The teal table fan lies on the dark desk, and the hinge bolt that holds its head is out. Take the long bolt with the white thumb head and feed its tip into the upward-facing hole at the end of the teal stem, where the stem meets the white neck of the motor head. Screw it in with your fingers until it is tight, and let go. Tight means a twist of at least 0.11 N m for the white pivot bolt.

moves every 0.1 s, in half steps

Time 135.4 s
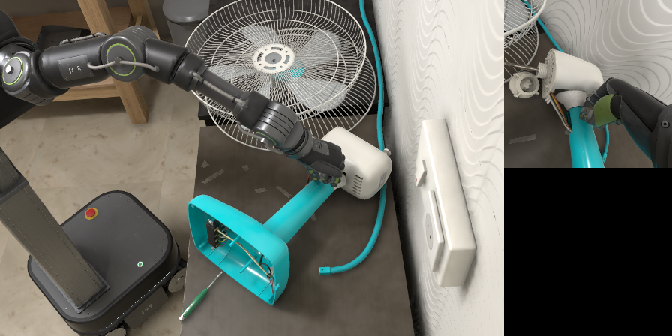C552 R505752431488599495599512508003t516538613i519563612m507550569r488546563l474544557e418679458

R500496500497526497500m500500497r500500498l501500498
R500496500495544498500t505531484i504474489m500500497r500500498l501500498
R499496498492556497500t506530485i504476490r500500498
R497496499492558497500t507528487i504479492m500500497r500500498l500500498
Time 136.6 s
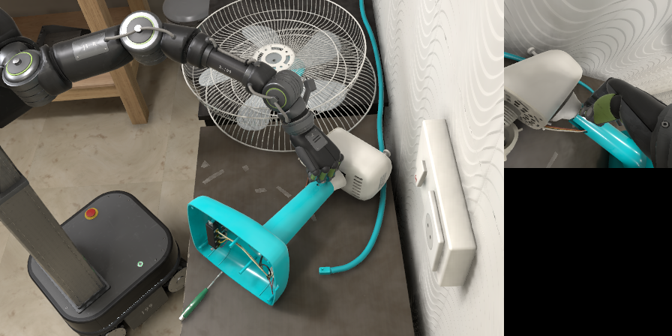C552 R505752432489599495573505432000t520542612i519562612m507550562r488547556l475544551e419689480

Rm500500502r500501501
Rt498500500r500500501l500500501
Rt500501500i500501500m499500500
Rt501500500m500500498r500500499l501500499
Rt501500500i500502501r500500499
Rt500499500i499503501
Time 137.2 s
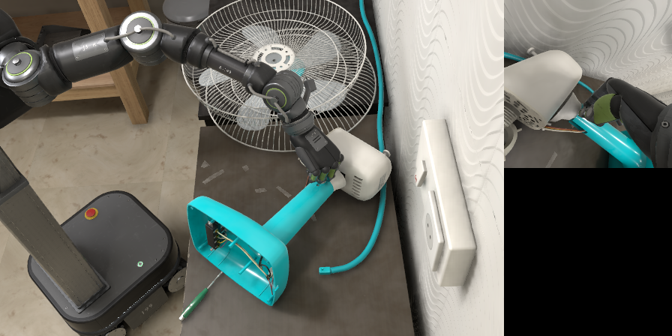C552 R505752432489599495573505431000t520541613i520561612m506550562r488547556l475545552e419689480

Rt500498500i499504501
Rt500495500i499506501m500500501
Rt498489500i498510501m500500505r500500502l500500501
Rt497487500m500499506r500499505l500499504
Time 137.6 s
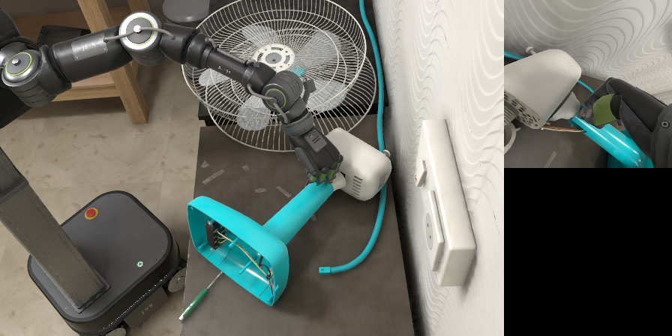C552 R505752431489599495573505431004t520538613i519566613m507550562r488547556l475545551e419689480

Rt497493500i500504500m500500506
Ri500499500m500499503
Rt499501500i500499500m500500502r500500503l499500503
Ri500499500m500501502
Rl500500502
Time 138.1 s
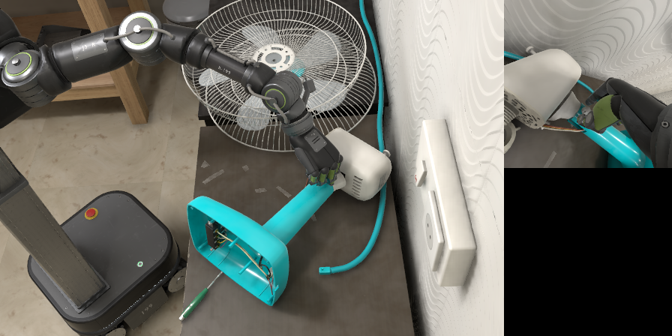C552 R505752431488599495573505432015t517529613i518571613m507550569r488546563l474544557e419689480

hold
Rm500500501l500500501
R496498500500492500500
R495498498503474501500e500482494
R495498498505464502500
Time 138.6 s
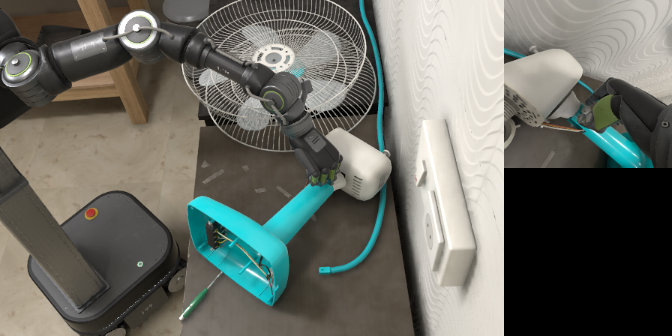C552 R505752431488599495578506437015t517530613i518571613m507550571r488546563l474544558e419687480

R495498498503476501500
Rr500500501
hold
hold
